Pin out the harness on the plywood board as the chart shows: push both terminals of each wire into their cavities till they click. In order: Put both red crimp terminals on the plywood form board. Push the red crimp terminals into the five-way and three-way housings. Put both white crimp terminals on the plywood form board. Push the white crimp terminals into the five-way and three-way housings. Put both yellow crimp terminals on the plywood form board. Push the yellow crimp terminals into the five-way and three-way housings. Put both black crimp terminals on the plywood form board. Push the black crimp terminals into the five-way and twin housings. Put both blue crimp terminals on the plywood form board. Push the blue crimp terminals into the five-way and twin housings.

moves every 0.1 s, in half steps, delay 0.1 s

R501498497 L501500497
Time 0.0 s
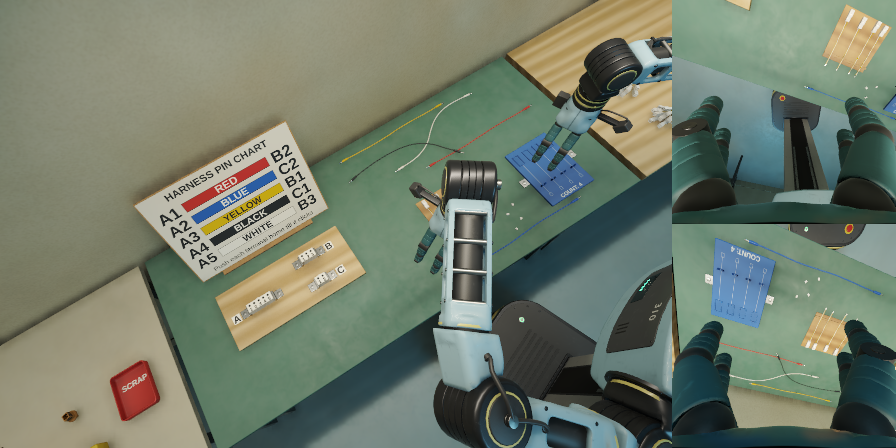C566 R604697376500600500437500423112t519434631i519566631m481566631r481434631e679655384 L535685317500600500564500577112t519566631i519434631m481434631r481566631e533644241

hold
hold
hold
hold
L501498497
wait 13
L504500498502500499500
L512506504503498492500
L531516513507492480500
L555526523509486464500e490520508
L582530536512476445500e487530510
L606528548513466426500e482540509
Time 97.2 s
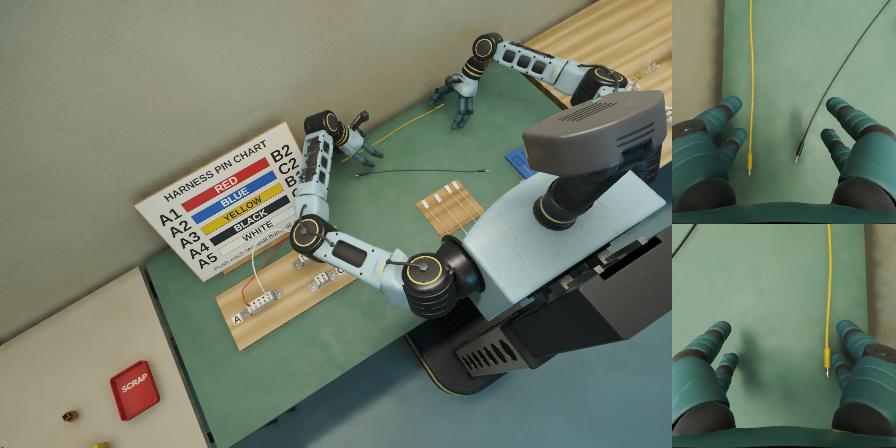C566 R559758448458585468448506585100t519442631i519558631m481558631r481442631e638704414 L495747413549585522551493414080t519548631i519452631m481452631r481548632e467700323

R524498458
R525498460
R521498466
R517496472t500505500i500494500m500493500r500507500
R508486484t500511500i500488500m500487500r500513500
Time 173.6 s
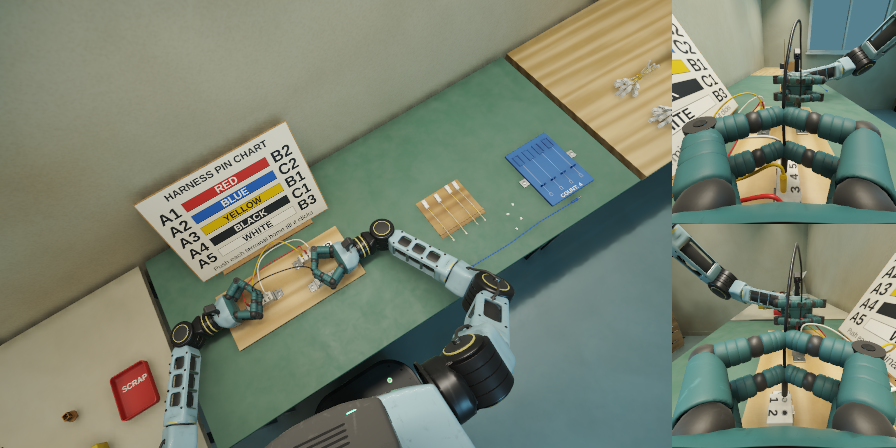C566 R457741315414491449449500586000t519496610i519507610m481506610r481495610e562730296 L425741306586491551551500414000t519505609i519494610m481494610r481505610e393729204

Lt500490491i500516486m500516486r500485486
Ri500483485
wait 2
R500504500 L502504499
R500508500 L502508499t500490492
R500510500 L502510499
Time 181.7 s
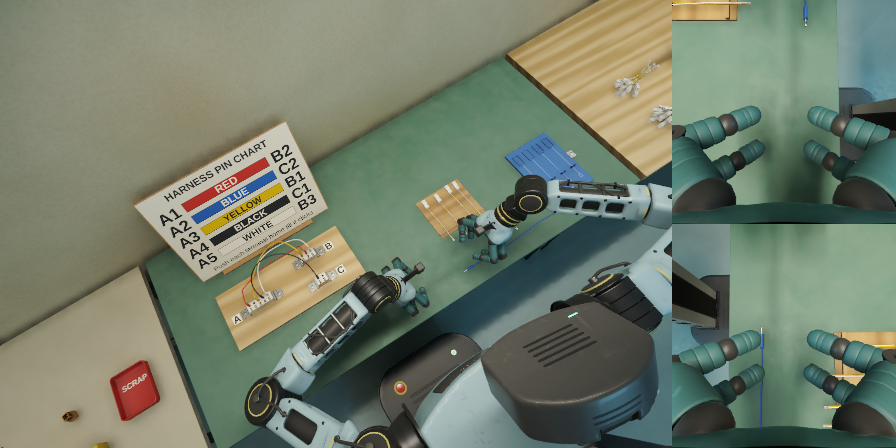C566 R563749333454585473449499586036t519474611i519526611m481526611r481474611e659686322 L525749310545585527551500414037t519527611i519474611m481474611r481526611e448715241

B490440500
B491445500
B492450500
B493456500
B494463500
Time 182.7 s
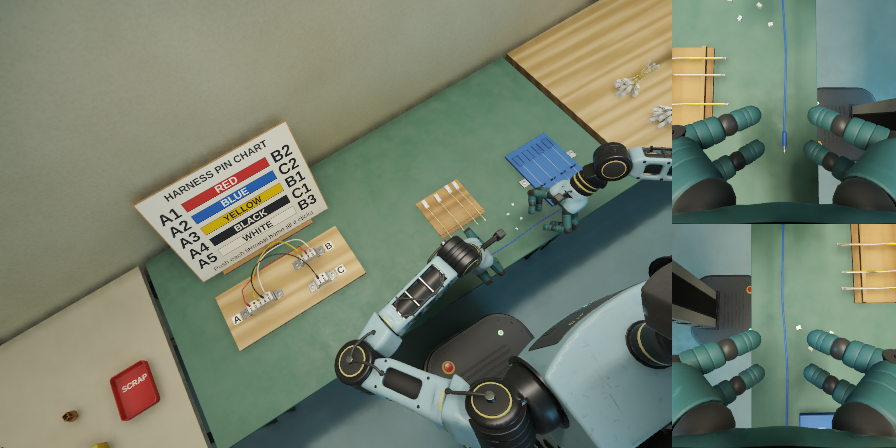C566 R606749350454585473449499586036t519474611i519526611m481526611r481474611e701686339 L568749327545585527551500414037t519527611i519474611m481474611r481526611e491715257

hold
hold
hold
hold
hold
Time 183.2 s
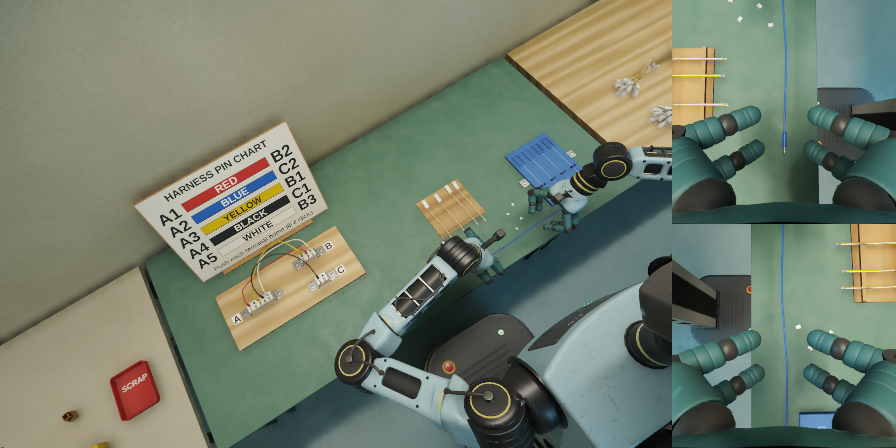C566 R606749350454585473449500586036t519474611i519526611m481526611r481474611e702686339 L568749327545585527551500414037t519527611i519474611m481474611r481526611e491715258

hold
L498508496t500496498i500504498m500504498r500496498
L501516497t500490498i500510498m500510498r500490498
L501530497i500510499r500490499
L501538497t500498499i500503499m500502499r500497499
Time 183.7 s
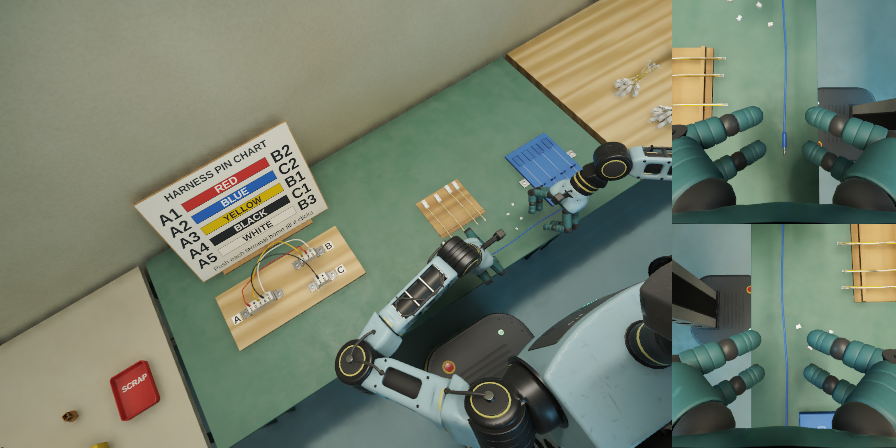C566 R606749350454585473449500586036t519474611i519526611m481526611r481474611e702686339 L568750327545585527551500414029t519523610i519477610m481477610r481523610e491715258

L498544496t500495497i500508496m500507496r500492496
L498546496t500498499i500503498m500503498r500497498
L498548496t500494497i500507496m500508496r500492496
L500548496t500499502i500500502m500500502r500500502
L501540497t500499500i500502500m500502500r500498500
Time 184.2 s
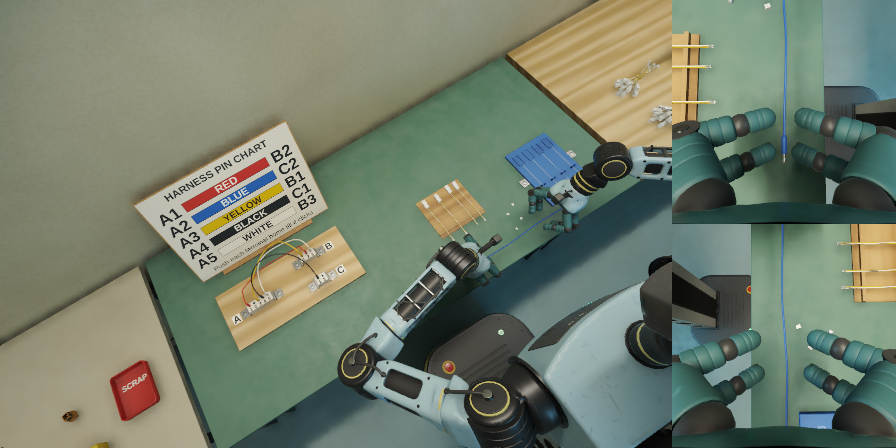C566 R606749350454585473449500586036t519474611i519526611m481526611r481474611e702686339 L568758327545585527551500414013t519515607i519486607m481486607r481514607e492718256

L501530497t500501502i500498503m500498503r500503503
L499518498
hold
hold
Li500499500
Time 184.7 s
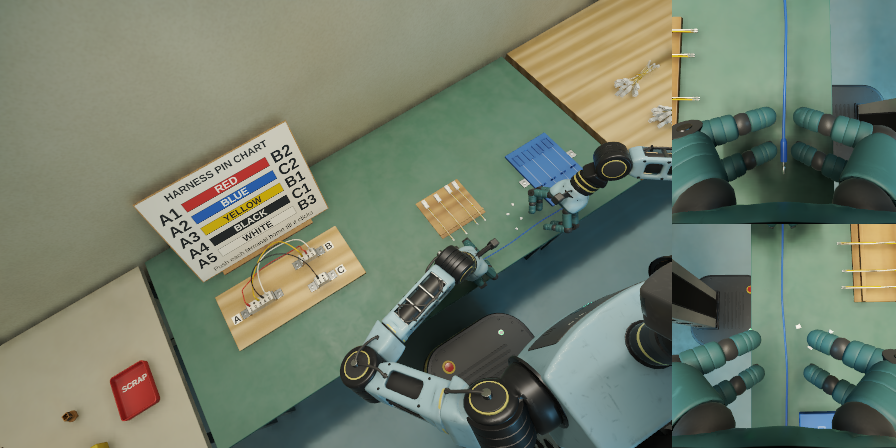C566 R606749350454585473449500586036t519474611i519526611m481526611r481474611e702686339 L568764327545585527551500414013t519515609i519486609m481486609r481514609e493720254

Lm500499500
hold
Lm500498501
L499500498
L499496498t500495500i500505500m500504501r500496501
hold
Lt500495500i500505500m500505500r500495500
Lt500495500i500505500m500505500r500495500
Lt500495500i500505500m500505500r500495500
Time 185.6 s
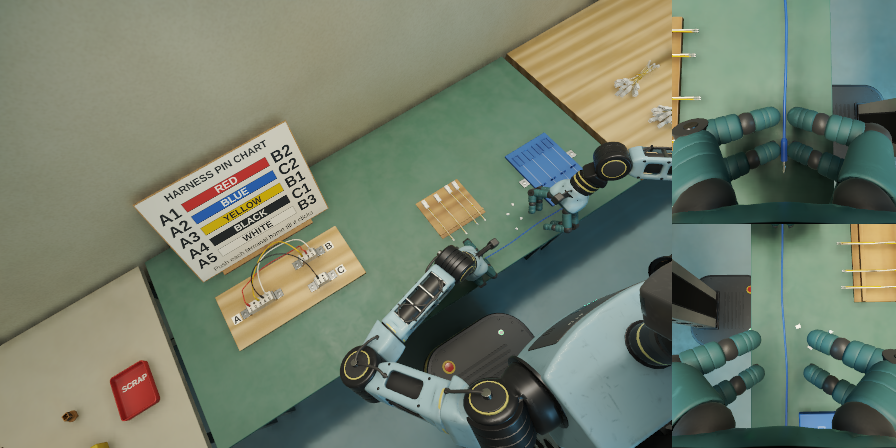C566 R606749350454585473449500586036t519474611i519526611m481526611r481474611e702686339 L568764327545585527551500414004t519510609i519490609m481490609r481510609e493720254

Lt500495500i500505500m500505500r500495500
Lt500499499i500502499m500502499r500498499
Lt500499499i500502498m500502498r500498498
L498498496
L493488492t500499499
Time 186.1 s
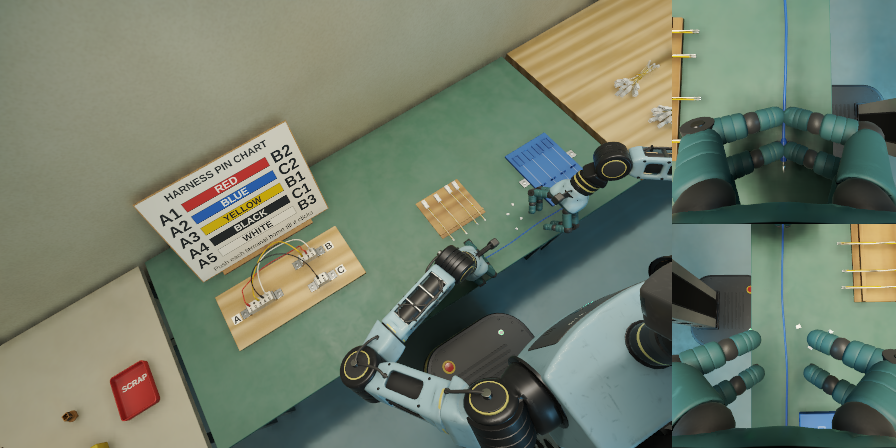C566 R606749350454585473449500586036t519474611i519526611m481526611r481474611e702686339 L568764327545585527551500414000t519506609i519493609m481493609r481507609e493720254

L481478486
L462474476
L444474464
R498498496 L432480456
L427486452499500498500
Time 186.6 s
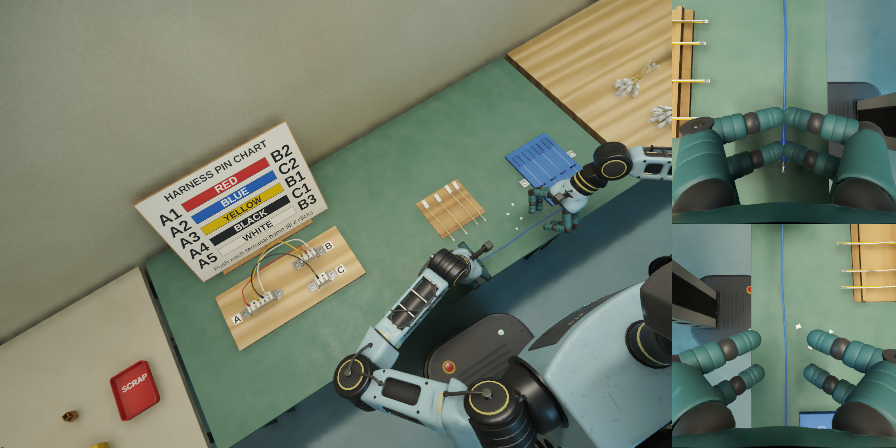C566 R606749350454585473449500586036t519474611i519526611m481526611r481474611e702686339 L562760324545585527551500414000t519506609i519493609m481493609r481507609e490717250

L422492452
R498498496 L422496452
L422498452
L425500453
R499500498 L436500459
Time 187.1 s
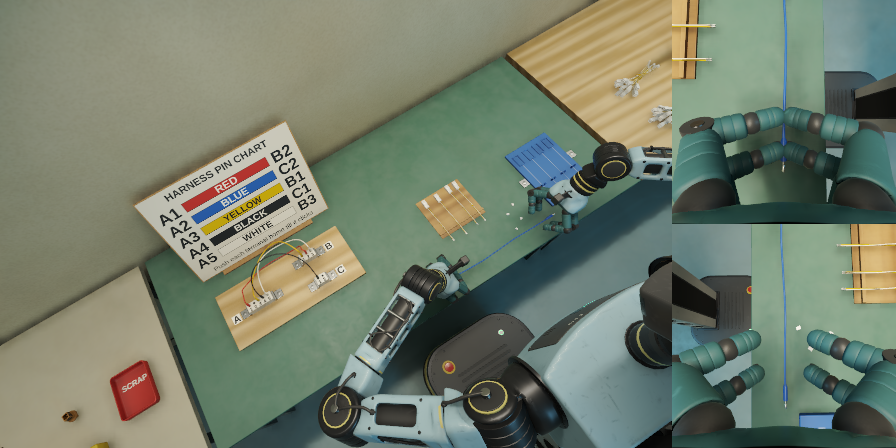C566 R606749350454585473449500586036t519474611i519526611m481526611r481474611e702686339 L547758315546584528551500414000t519506609i519493609m481493609r481507609e484709235

L448500467
R499500498 L468500479
hold
hold
hold
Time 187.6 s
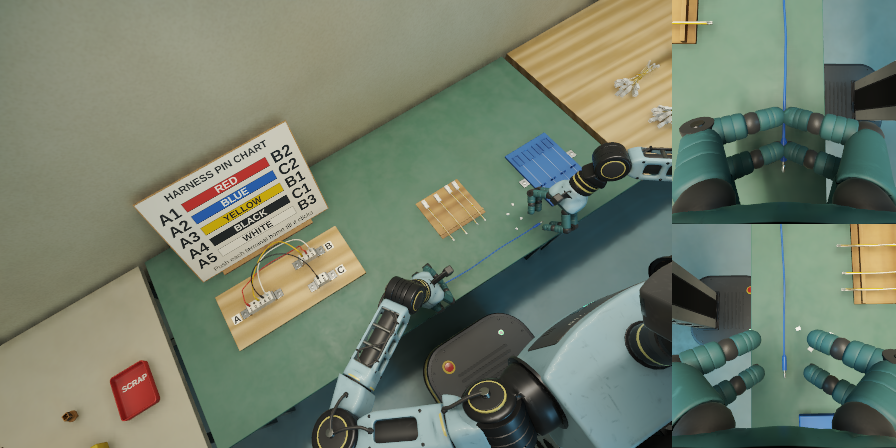C566 R606749350454585473449500586036t519474611i519526611m481526611r481474611e701687339 L539759310546585527551500414000t519506609i519493609m481493609r481507609e482702226

hold
R499506498499498498500t500504498i500496498m500496498r500504498
R499516498t500510498i500490498m500490498r500510498
R498528496i500490499m500490499
R500538496t500502498i500497498m500497498r500503498
R500544496t500505497i500492495m500492495r500508495
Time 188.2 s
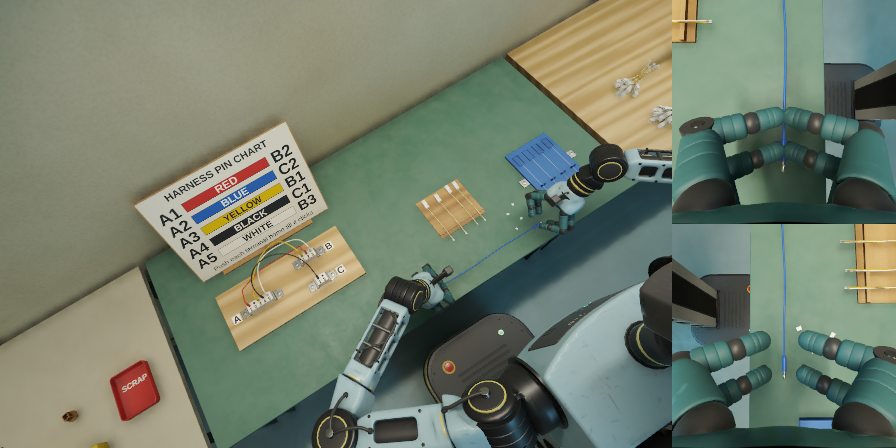C566 R605752350455585472448500585019t519483609i519518609m481518609r481482609e701690339 L539759310546585527551500414000t519506609i519493609m481493609r481507609e482702226

R500548496500498500500t500502500i500497499m500497499r500503499
R498548496t500505498i500492497m500493497r500507497
R499548498t500506497i500490495m500491495r500509495
R499540498t500500501i500500501m500500501r500500501
R501532497i500504504m500504504r500496504
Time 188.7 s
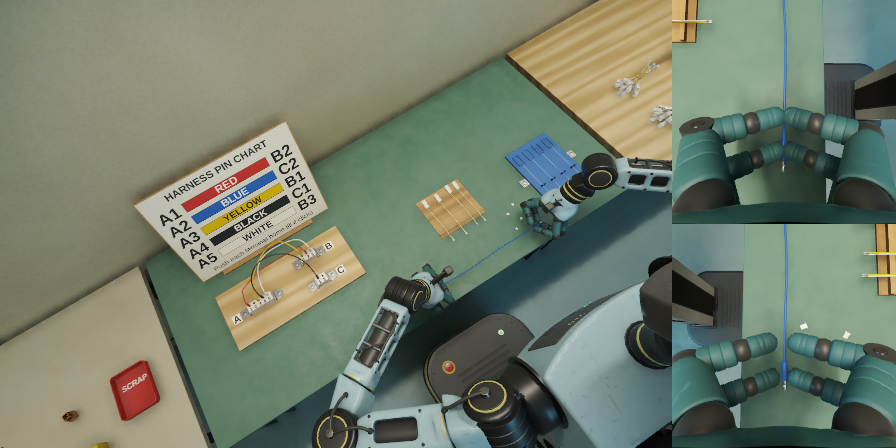C566 R605761349455585472447501585004t519488606i519509604m481509604r481490604e700697339 L539759310546585527551500414000t519506609i519493609m481493609r481507609e482702226

hold
hold
Rt500499501i500502501
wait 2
R499498498500498500500m500502501
R499496498t500505500i500495500m500496501r500504501
